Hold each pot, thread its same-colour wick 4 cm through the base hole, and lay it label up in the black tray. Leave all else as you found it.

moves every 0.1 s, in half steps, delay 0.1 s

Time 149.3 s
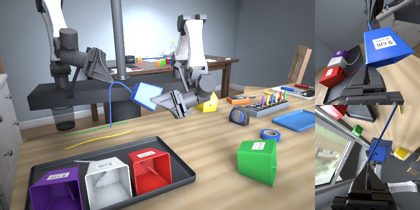C520 R464543430595524478512537592002 L495560424407524471480533592001

hold
hold
hold
hold
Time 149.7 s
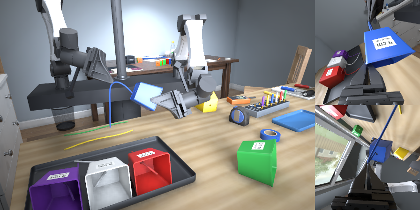C520 R464543430595524478512537592002 L495560424407524471480533592001

R502496504498500498500
R502490508
R500490512496500498500
R500490514
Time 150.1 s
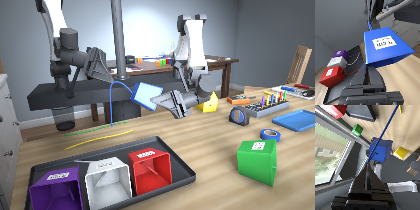C520 R464543431595523478512538592002 L495560424407524471480533592001

R504490510496500498500
R508490504496502498500
hold
hold
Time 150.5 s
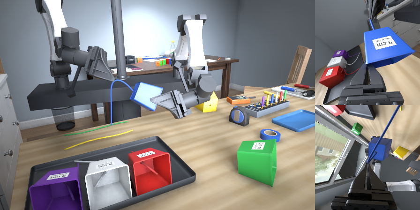C520 R465542432595523478512539591002 L495560424407524471480533592001

hold
hold
hold
hold
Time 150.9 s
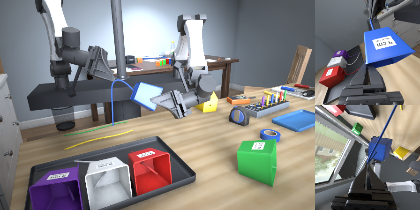C520 R465542432595523478512539591002 L495560424407524471480533592001

hold
hold
hold
hold
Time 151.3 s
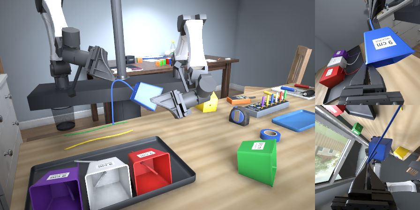C520 R465542432595523478512539591002 L495560424407524471480533592001

hold
hold
hold
hold
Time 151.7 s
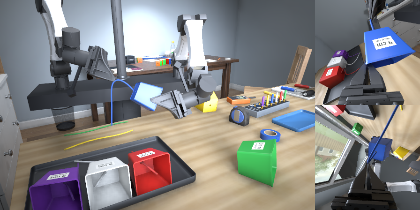C520 R465542432595523478512539591002 L495560424407524471480533592001

hold
hold
hold
hold
